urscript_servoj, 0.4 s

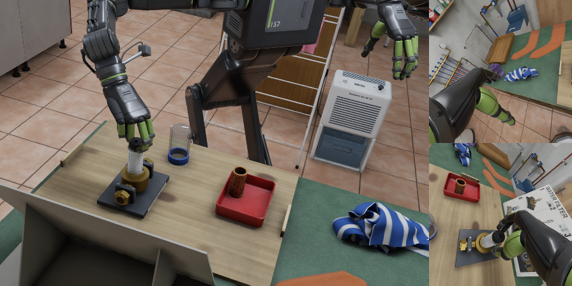R joints 107 98 -108 83 111 -58 -38, 395 -581 168, 1 2 -100, 95 30 2, 43, tips 15 18 124, 23 75 125, 6 76 125, -10 41 66, -21 39 59. L joints 101 13 -70 92 64 -103 71, 505 -12 363, 0 0 -100, -100 0 0, 96, tips 15 12 123, 21 -106 124, 4 -106 125, -13 -107 122, -28 -104 102. Torso joints 425. Base. Camera 1204 -846 777, -71 41 -57, 42 90 12
servoj([1.8709, 1.7120, -1.8853, 1.4551, 1.9381, -1.0049, -0.6718]) # right
rq_move(141) # right
set_thumb([0.015, 0.018, 0.124]) # right
set_index([0.023, 0.075, 0.125]) # right
set_middle([0.006, 0.076, 0.125]) # right
set_ring([-0.010, 0.041, 0.066]) # right
set_little([-0.021, 0.039, 0.059]) # right
servoj([1.7552, 0.2283, -1.2218, 1.6054, 1.1191, -1.7991, 1.2456]) # left
rq_move(0) # left
set_thumb([0.015, 0.012, 0.123]) # left
set_index([0.021, -0.106, 0.124]) # left
set_middle([0.004, -0.106, 0.125]) # left
set_ring([-0.013, -0.107, 0.122]) # left
set_little([-0.028, -0.104, 0.102]) # left
set_torso([0.425])
set_base([0.000, 0.000, 0.0000])

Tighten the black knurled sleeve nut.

servoj([1.8091, 1.4310, -1.9613, 0.9774, 2.3544, -1.4523, -1.6089]) # right
rq_move(187) # right
set_thumb([0.015, 0.028, 0.124]) # right
set_index([0.023, 0.066, 0.125]) # right
set_middle([0.006, 0.066, 0.125]) # right
set_little([-0.021, 0.040, 0.060]) # right
servoj([1.7512, 0.2310, -1.2234, 1.6113, 1.1170, -1.7977, 1.2487]) # left
set_torso([0.427])
set_base([0.000, 0.000, 0.0001])
